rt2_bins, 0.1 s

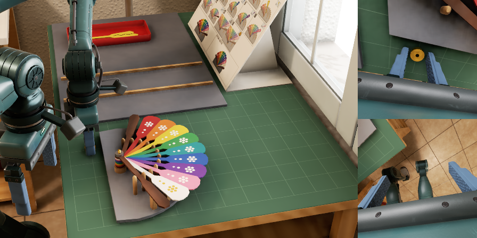R 385 -158 196, 0 0 -100, 0 -100 0, 110. L 360 174 16, 0 0 -100, 38 -93 0, 34. Base. Camera 715 -800 808, -12 81 -58, 99 15 0

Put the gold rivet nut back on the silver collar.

0 128 128 128 128 128 128 0 128 128 127 128 128 128 177 128 128 128
